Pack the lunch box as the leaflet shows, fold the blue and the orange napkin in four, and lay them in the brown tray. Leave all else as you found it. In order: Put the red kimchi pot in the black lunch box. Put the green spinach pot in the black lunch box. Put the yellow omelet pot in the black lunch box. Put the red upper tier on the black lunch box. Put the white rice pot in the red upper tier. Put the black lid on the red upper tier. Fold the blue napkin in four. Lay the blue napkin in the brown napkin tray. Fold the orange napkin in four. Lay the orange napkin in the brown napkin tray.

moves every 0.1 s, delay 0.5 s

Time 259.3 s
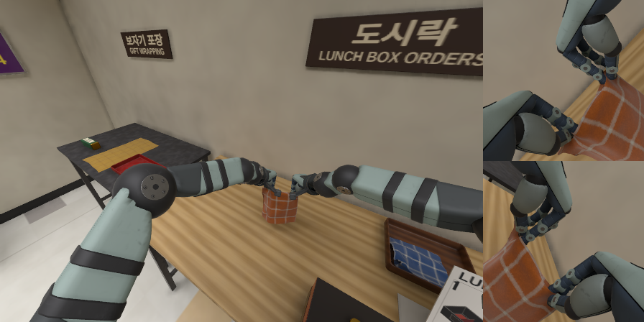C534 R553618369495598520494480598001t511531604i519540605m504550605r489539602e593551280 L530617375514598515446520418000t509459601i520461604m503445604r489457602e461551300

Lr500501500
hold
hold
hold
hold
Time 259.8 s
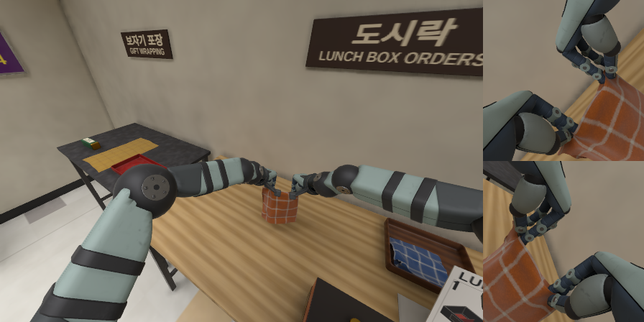C534 R553618369495598520494480598001t511531604i519540605m504550605r489539602e593551280 L530617375514598515446520418000t509459601i520461604m503446604r489457602e461551300

hold
L497500499
hold
hold
hold
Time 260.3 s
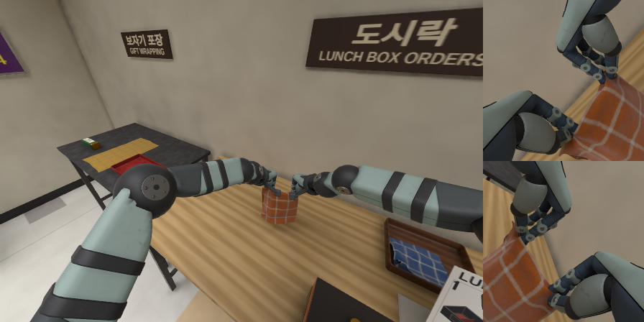C534 R553618369495598520494480598001t511531604i519540605m504550605r489539602e593551280 L530617375514598515446520418000t509459601i520461605m503446604r489458602e461551301

hold
hold
B500498499
B500492495
B499483490
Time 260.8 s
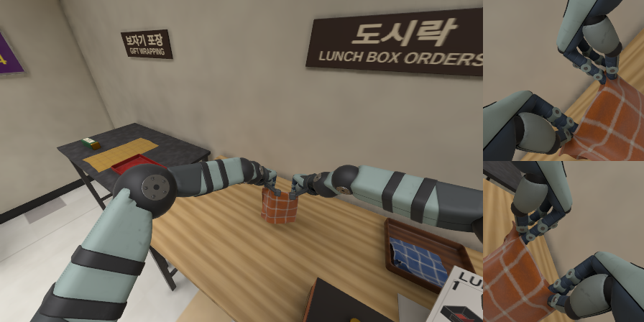C534 R553618369495598520494480598001t511531604i519540605m504550605r489539602e593551280 L530617375514598515446520418000t509459601i520461605m503446604r489458602e461551300

B498474485
B498465480
B497457475
B496450471
B496445468
B496442466
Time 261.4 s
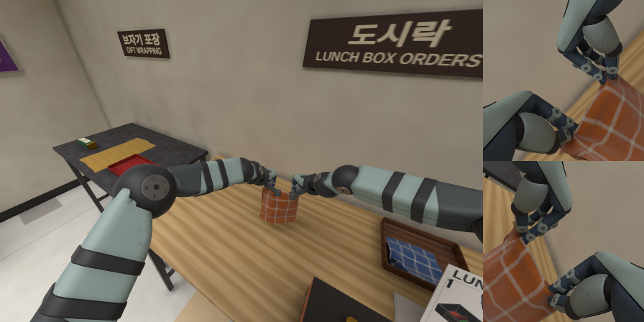C534 R553618369495598520494480598001t511531604i519540605m504550605r489539602e597551279 L531617375515598515446520418000t509459601i520461605m503446604r489458602e466551300

B496440464
B495438463
B495439464
B496442466
B496446468
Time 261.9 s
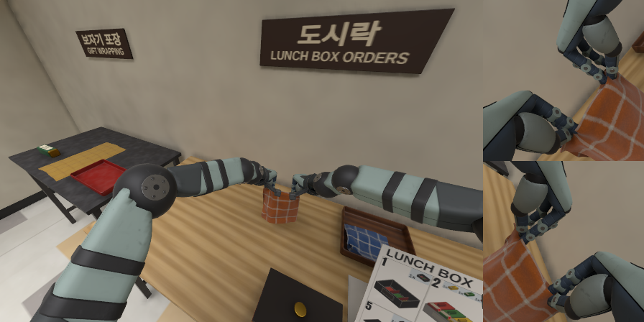C534 R553618369495598520494480598001t511531604i519540605m504550605r489539602e598551278 L531617375514598515446520418000t509459601i520461605m503446604r489458602e466551300

R497499499 B496451471
B497458475
B498465480
B499473485
B499482490
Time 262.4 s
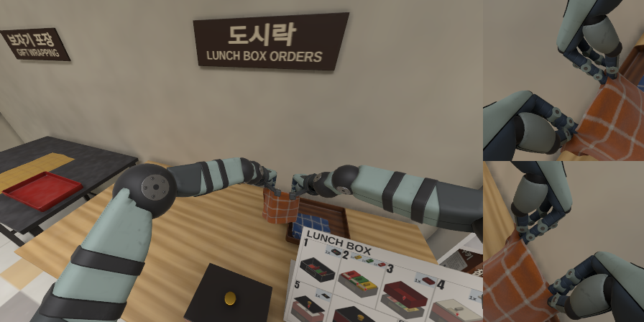C534 R552618369495598520494480598001t511531604i519540605m504550605r489539602e596551279 L530617375514598515446520418000t509459601i520461604m503446604r489458602e464551300

B500492495
hold
L494501499
hold
hold
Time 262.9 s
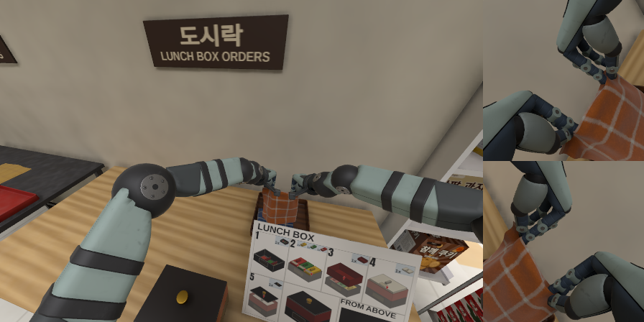C534 R552618369495598520494480598001t511531604i519540605m504550605r489539602e592551280 L530616375514598515446520418000t509459601i520461604m503446604r489458602e461551301

hold
R500499499 L500499499500500500500
R498499499 L498499499
hold
hold
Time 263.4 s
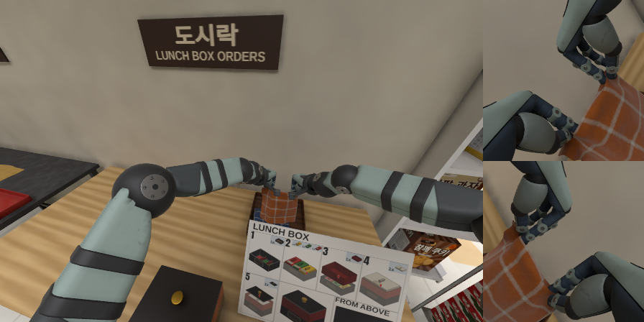C534 R553618369495598520494480598001t511531604i519540605m504550605r489539602e594551280 L531617375514598515446520418000t509459601i520461604m503446604r489458602e462551300

hold
hold
hold
hold
hold
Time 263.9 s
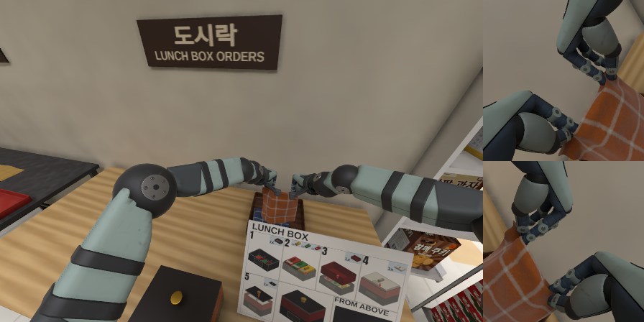C534 R553618369495598520494480598001t511531604i519540605m504550605r489539602e593551280 L531616375514598515446520418000t509459601i520461604m503446604r489458602e462551300

R499498505501500500500 L498499504504500499500
R500498512 L498499511508500498500
R500498519502500499500 L498499518512500497500
R500498525 L498499524515500496500
R501498527502500499500 L498499526517500496500
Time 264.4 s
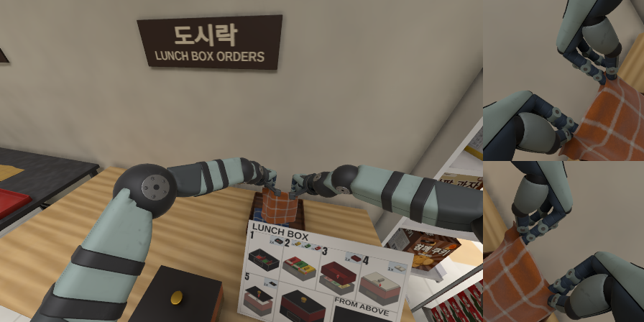C534 R552618369495598519494480598001t511531604i519540605m504550605r489539602e593551280 L530617375514598515446520418000t509459601i520461604m503446604r489458602e461551300

R501499528503500499500 L498500526517500496500
R502503527504500499500 L500504526516500496500
R503508526505500499500 L501509526514500497500
R504514524506500499500 L502516524511500498500
R505519521506500499500 L503520521508500498500
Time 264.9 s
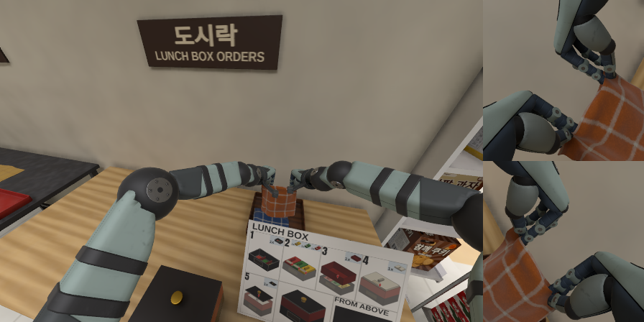C534 R553617379496598522494478597001t511531604i519540605m504550605r489539602e587554286 L531616384519592533448538424000t509459601i520461604m503446604r489458602e461556303

R504521514505500499500 L502521514505500498500
R502520507 L500521507
R500519499 L498519499499500500500
R498519493499500500500 L496518492496500501500
R497518487495500501500 L495517487491500502500
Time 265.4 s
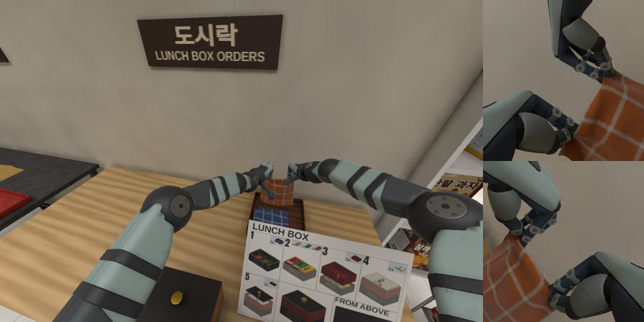C534 R555622393497596529493471595001t511531604i519540605m504550605r489539602e580562292 L533621399524581554451558435000t509459601i520461604m503446604r489458602e467574305

R496516483493500502500 L494516484487500503500
R496516480492500502500 L493514481484500504500
R495516479490500502500e503507500 L493514479483500505500
R495517478488500503500e501507501 L493516477482499505500
R494520476487500503500 L492519476482499504500
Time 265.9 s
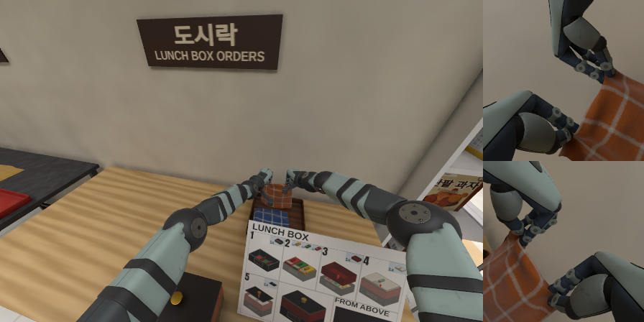C534 R555634395498595530493470595001t511531604i519540605m504550605r489539602e579568294 L533633401524582552451557434000t509459601i520461604m503446604r489458602e470583305

R494522474485500503500 L492521474482500504500
R493523472483500504500 L491522472482500504500
R493522473483500504500 L492521472483500504500t505494498
R494522474483500504500 L492520474485500504500
R495520476485500503500 L493519476487501504500
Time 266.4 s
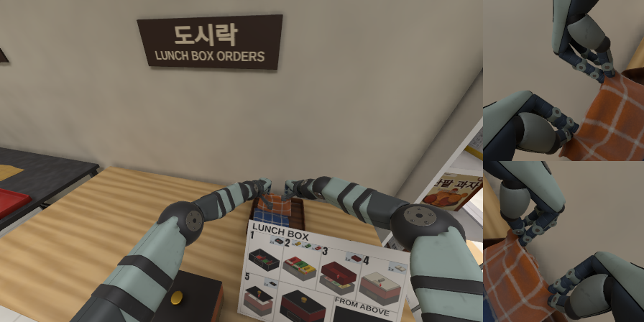C534 R553643384492599512494487599001t511531604i519540605m504550605r489539602e581569293 L530642390517595525447530420000t509459601i520461604m503446604r489458602e469577305

R495517478487500503500 L493517478488501503500m500501500
R495515480488500503500 L494515480490500502500
R496514482490500502500 L494514482491500502500
R497511485492500501500 L495511485493500502500
R497508488494499501500 L496507489495500501500
